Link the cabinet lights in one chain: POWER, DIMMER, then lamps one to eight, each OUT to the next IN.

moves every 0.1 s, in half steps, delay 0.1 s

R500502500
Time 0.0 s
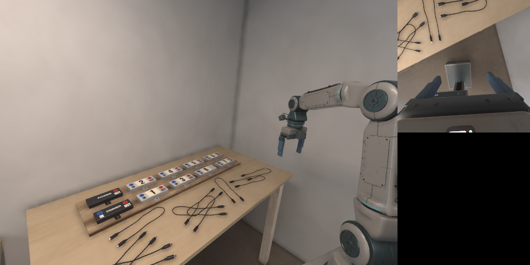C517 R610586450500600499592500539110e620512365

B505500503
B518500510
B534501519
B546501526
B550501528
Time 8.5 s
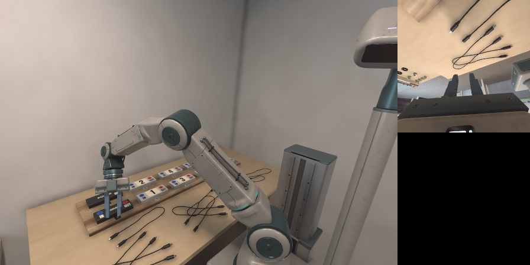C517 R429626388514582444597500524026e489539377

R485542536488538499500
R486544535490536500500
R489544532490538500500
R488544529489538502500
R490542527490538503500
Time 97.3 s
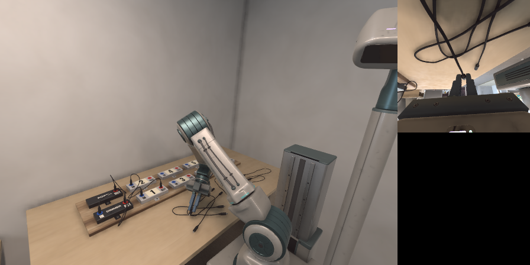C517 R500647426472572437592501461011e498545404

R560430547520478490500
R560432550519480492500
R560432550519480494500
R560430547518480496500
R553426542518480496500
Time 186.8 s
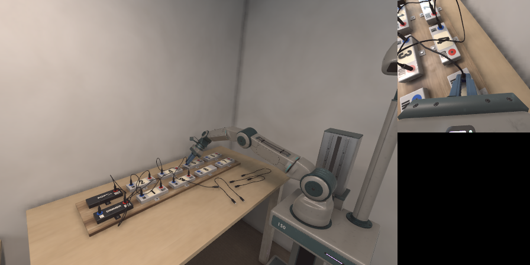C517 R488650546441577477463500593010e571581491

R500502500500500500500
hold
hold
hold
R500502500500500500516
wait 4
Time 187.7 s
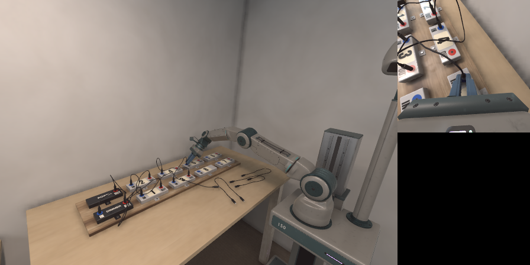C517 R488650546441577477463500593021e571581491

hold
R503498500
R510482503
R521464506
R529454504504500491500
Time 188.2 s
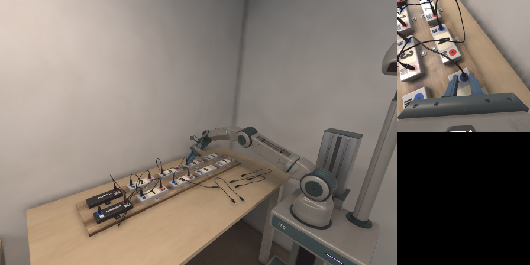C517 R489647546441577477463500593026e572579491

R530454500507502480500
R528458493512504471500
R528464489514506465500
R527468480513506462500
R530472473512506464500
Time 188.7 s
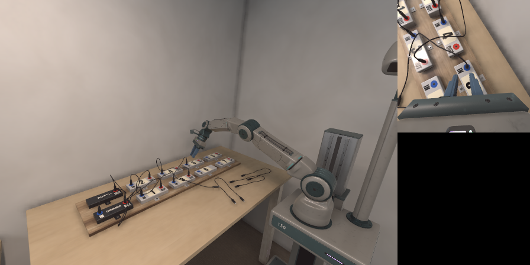C517 R497636545459590486466500594026e571568484

R532476467512506464500
R537480460512506461500
R539488452512506461500
R540494443510506463500
R544498438510506463500
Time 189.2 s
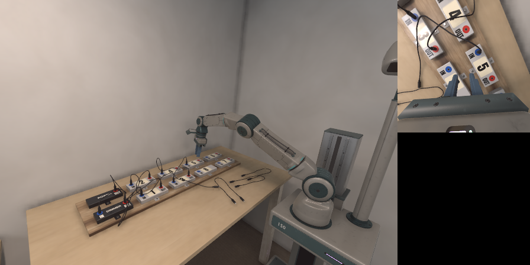C517 R506631535491600497471500596026e564558469

R546504432510506463500
R547514428510506460500e470486420
R548518423509506462500e470494420
R549526422509506462500
R550532423509506462500
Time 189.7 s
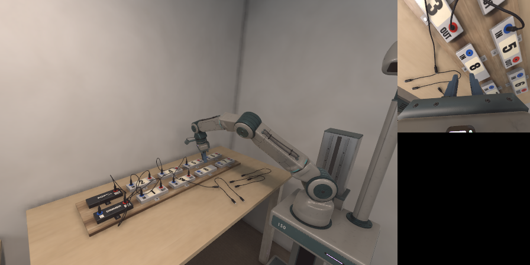C517 R518633517524597506477500597026e558552449

R546540425507506460500
R544546428507506460500
R539550434507506460500
R536552442507506460500
R526558455506506462500
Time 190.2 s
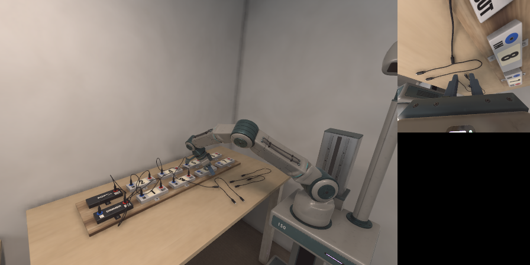C517 R530643498557582511482499598026e550557433

R520558467505504464500
R512546481503504472500
R506530492503502482500
R501514498500502493500
hold
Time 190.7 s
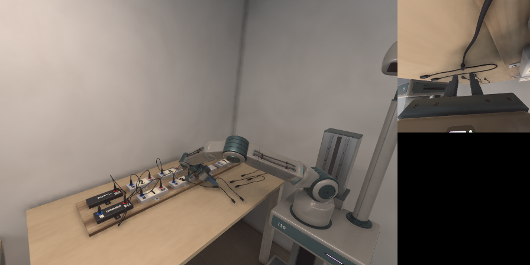C517 R534654492576564512484499599026e542573429

R500502500500500500500
hold
R500504500500502500500
R503514502500508500500
R506524502500512500500
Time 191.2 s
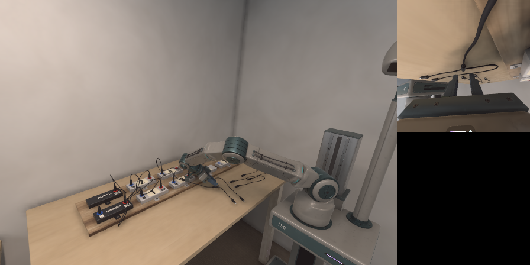C517 R534655492576564511486500599026e542574429

R507528500500510500500
R503526500
R500520500
R500514500e496512499
Re496508495
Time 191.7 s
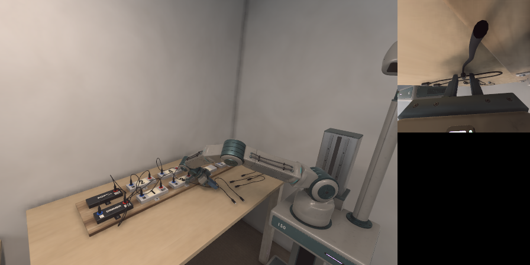C517 R535660492576564507492500600026e541578432

hold
hold
R500504500500502500493
hold
R500506503
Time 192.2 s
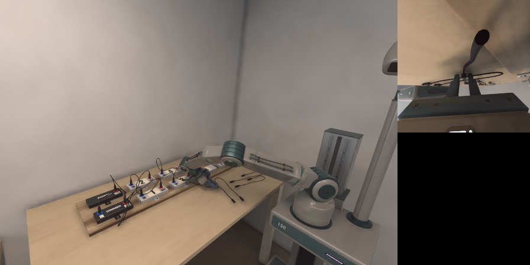C517 R535660492577564506493500600020e541579432

hold
R500506503500498500480
hold
R500506503502500501500
hold
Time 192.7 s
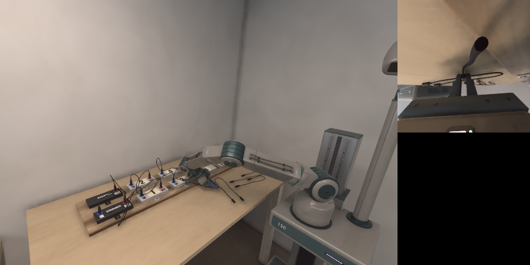C517 R535660492577564506492501600010e541580432

hold
hold
R500488503501500506500
R496470505500500510500
R490448507499502522500
R482440511497506530500
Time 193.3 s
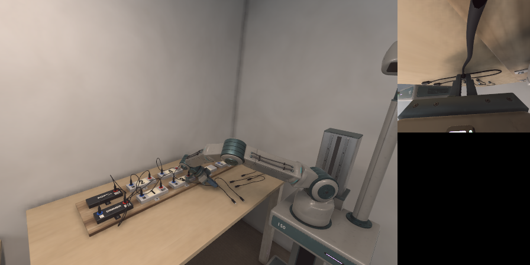C517 R535657493575566506492500600010e542576431

R472438521498506536500
R464442525498506536500
R451448528500506537500
R446454532500506537500
R440460537500506537500
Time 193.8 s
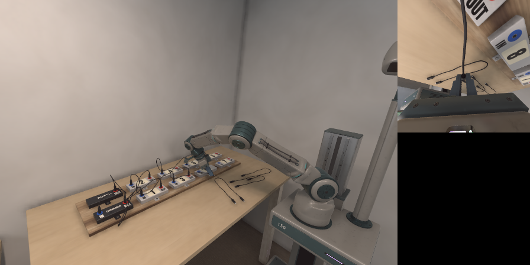C517 R526642498551586501498500600010e550559436

R436464539500506537500
R430470543500506537500
R429476544502506537500e509502534
R426482545502506537500e506508535
R425488544502506537500e507510538
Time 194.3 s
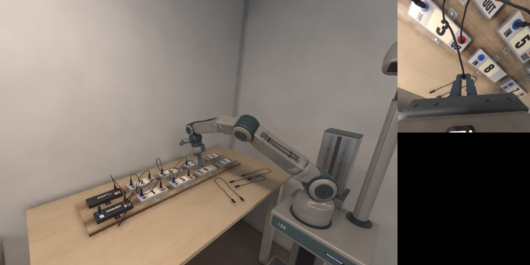C517 R509632509520598499504500600010e555555445

R426494545501506538500e507510538
R428500546503506540500
R430506543504506538500
R434510541504506538500
R437516538504506538500
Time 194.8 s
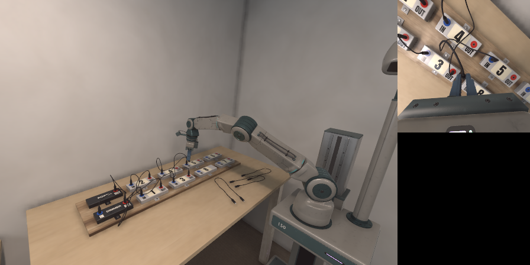C517 R490630520486599501509500600010e556559455

R442522534505506536500
R450530530505506536500
R456536525507506538500
R467540520507506538500
R478542513506506535500
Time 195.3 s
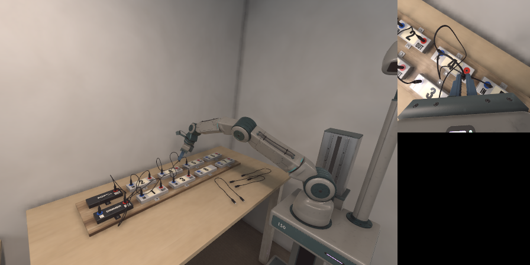C517 R475636529455589507515500599010e558561461

R490538507505504526500
R498530503502502517500
R500516500
R500508500500500503500
hold
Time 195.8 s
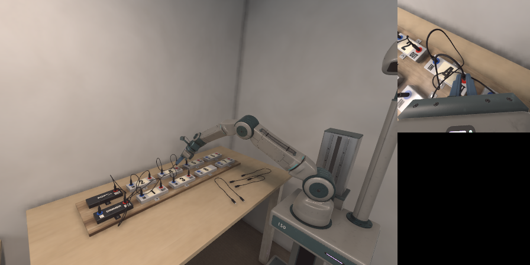C517 R472643531438577511518500598010e562559466

hold
hold
R500508500
R502514501
R502516501
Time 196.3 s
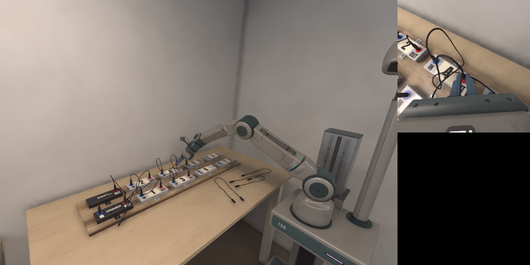C517 R472644531437577511518500598010e562559467

R503516500
R501518498
R500520500
R498526499
R498534499
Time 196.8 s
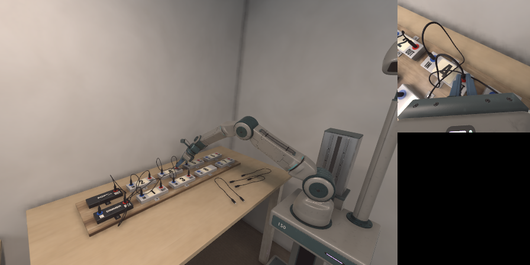C517 R472648531437577511518500598010e562561468

R498538499
R501538498
R501532498
R501530498
R501518498
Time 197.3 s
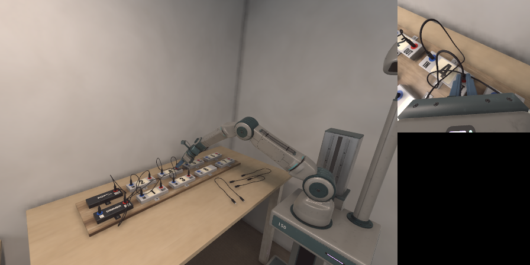C517 R472650531435575512518500598010e562562470

R501508498
R501502498499500494500e489502484
R501498498
hold
hold
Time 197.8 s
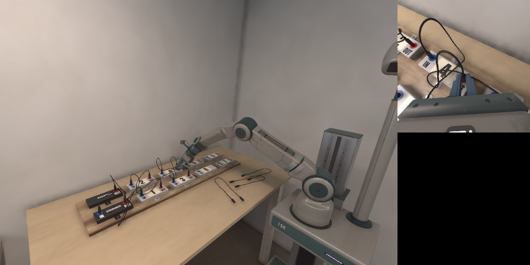C517 R472650531437577512518500598010e561562468

R501498498500500500516
hold
hold
hold
R506494499
R517480498
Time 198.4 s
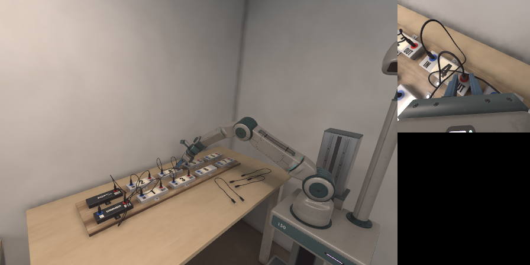C517 R472649531437577512518500598026e561562467

R526470495500504497500
R529466494497514490500
R528468493495522486500
R525472494495528484500
R525478496494532481500
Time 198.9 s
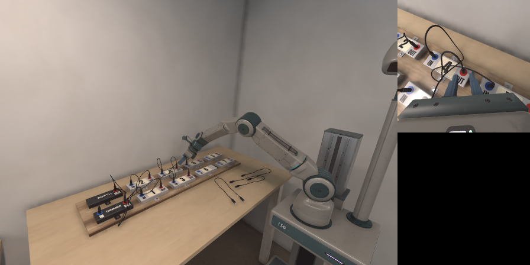C517 R478642530443581516527500596026e562554461

R524480495493534480500
R526482495490534480500
R531482496489532482500
R535484496488532483500
R539486494488534483500
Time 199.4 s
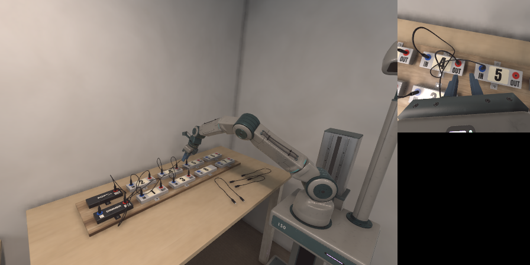C517 R485636529464590523554500584026e556554449

R542486494486534485500
R543486492486532485500
R549488494484532485500
R550490493482532487500
R555492494482532487500
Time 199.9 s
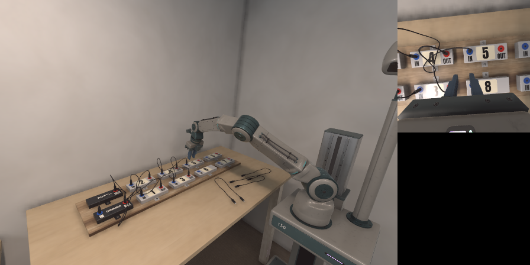C517 R496632527484597519576500565026e555555446

R559494494481534488500
R562496494480534490500
R566496495482532491500e507496508
R569498492482532491500
R570502490480532493500
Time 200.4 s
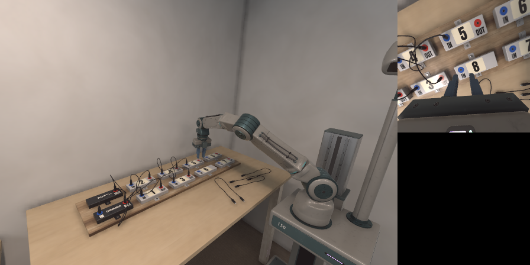C517 R512629526498600505592500539026e556554448

R573502492479532494500
R578504493478532496500
R579506492478532496500
R579508492478532499500
R580510493478532499500
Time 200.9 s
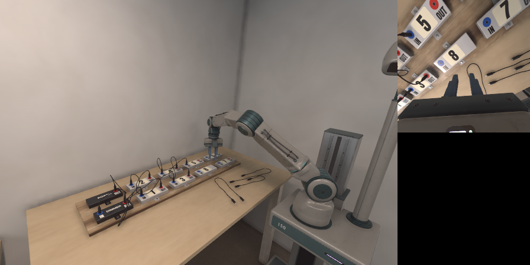C517 R532630524501599486600500510026e561550452

R583512492477532500500
R582516491479532502500
R582518491480534503500
R582518491479534504500e522496531
R580520493478532506500
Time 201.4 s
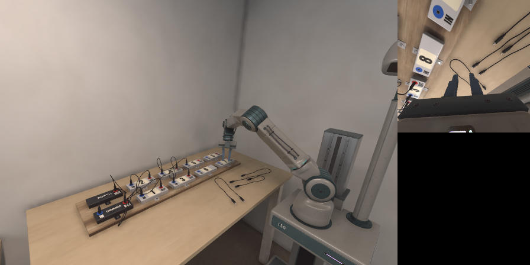C517 R553633522493595468598500480026e567546459

R578522493480532507500
R575524494481532508500
R573526492481532508500
R569530494480532510500
R564532495482532511500
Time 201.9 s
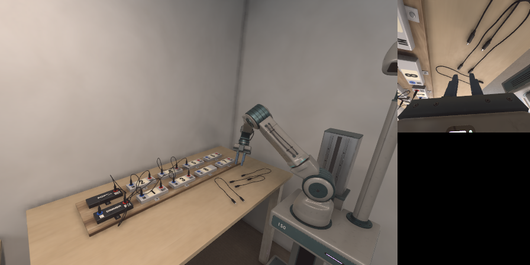C517 R573638520475586456588500452026e575546469

R558534496483532512500
R551534496485532514500
R544536495485532514500
R535538496486532515500e527530548
R527540498488532516500
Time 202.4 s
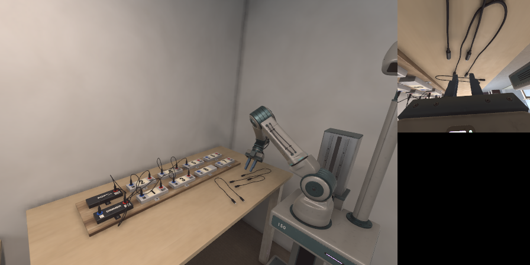C517 R588646519452575454569500428026e584551483

R518536499489528514500
R510528500492520511500
R503518500495512506500
hold
hold
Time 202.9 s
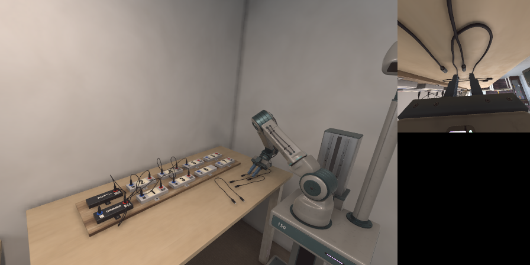C517 R592654519435564460552500415026e590557492

hold
R498506496500502500500
R495510494
R494514491500502500500
R494516491
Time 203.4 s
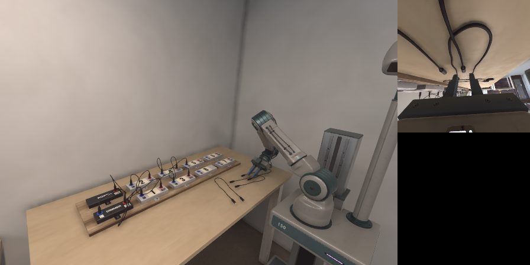C517 R591655518434564461551500414026e589557492

R496518495
R497518498
R498514499
hold
hold
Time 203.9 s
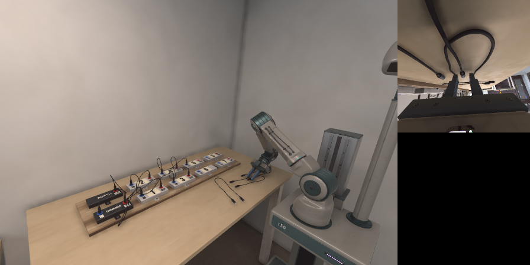C517 R590659517434564461551500414026e588559492

R501502498500502500495
hold
R502502501500500500500
R500504503
R500508500
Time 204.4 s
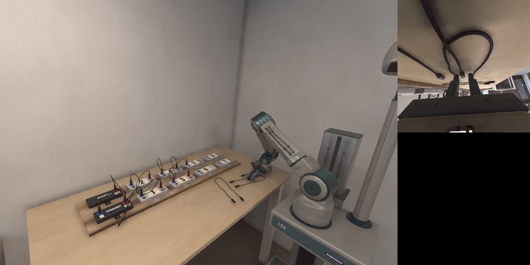C517 R591659517434564462550500413021e589559492

R498508499
R500508500
R500506500
hold
R500504500500500500496
R500506500
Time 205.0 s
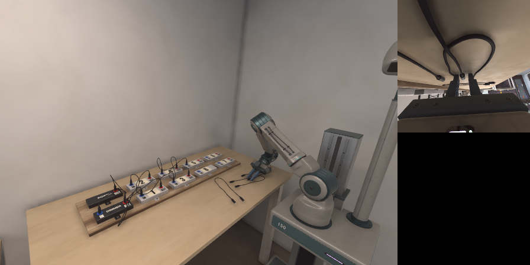C517 R590660516434564461550500414021e589560493

hold
hold
R499506502501500498482
hold
R499506502
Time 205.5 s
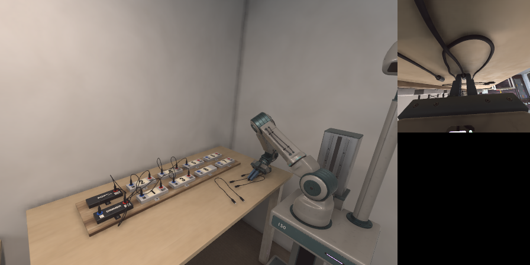C517 R591660516434564461550500414011e589560493

hold
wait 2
R498492503502498497500
R494480505505494494500
R485470506510484487500
R477470510514478481500
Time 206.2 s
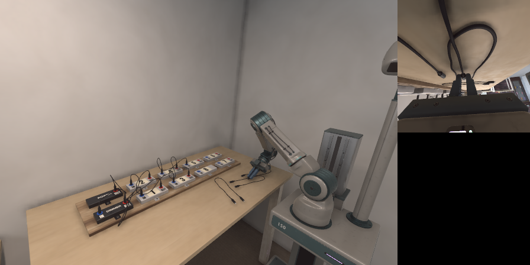C517 R590657517437567460553500415011e588558491

R471470516517474478500
R466472519517472478500
R462474521518472479500
R456476525519472482500e459492454
R450478527520474483500
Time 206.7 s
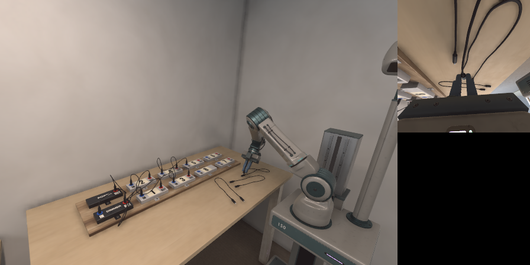C517 R581649522462583460572500431011e578551479

R444480531520474483500
R442480534522472484500
R439482534524472485500
R435486536525474486500
R433486540524474488500
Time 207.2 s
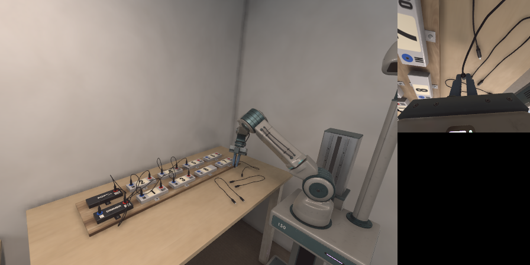C517 R566644530484594471587500451011e569552469

R432488541526472489500e468522476
R432490541526472489500e467524478
R428490539526472492500e470524480
R430492540528474493500
R430494540526474495500
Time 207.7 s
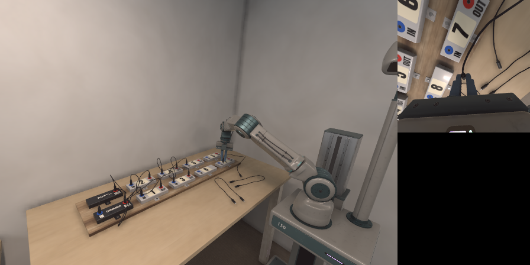C517 R548640541498600491597500475011e561557463

R430494540526472495500
R432496541528472496500
R434500538528472499500
R435500536529472502500
R440502537529474502500
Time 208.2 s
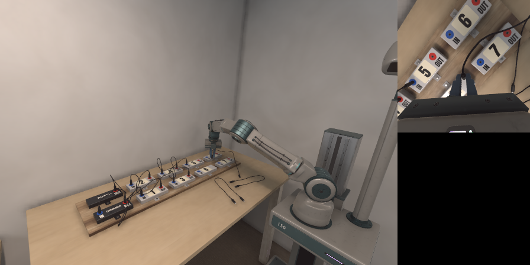C517 R530639551500599516600500500011e556563460

R442502534529474502500
R446504532528472503500
R453506530526472505500e490510487
R458508526527472508500
R462510521527472508500
